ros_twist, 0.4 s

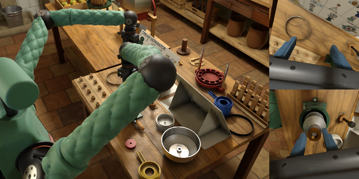R 632 89 231, 0 0 -100, 98 22 0, 40. L 808 348 252, 0 0 -100, 20 -98 0, 84. Base. Camera 68 -828 1112, 42 64 -65, 84 -55 0

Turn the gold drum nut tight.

right_twist: {linear: {x: 0.003, y: -0.002, z: -0.002}, angular: {x: 0.00, y: 0.01, z: 2.20}}
right_gripper: {position: 0.040}
left_twist: {linear: {x: 0.002, y: -0.001, z: -0.001}, angular: {x: 0.00, y: 0.00, z: 0.00}}
left_gripper: {position: 0.084}
cmd_vel: {linear: {x: 0.000, y: 0.000}, angular: {z: 0.000}}
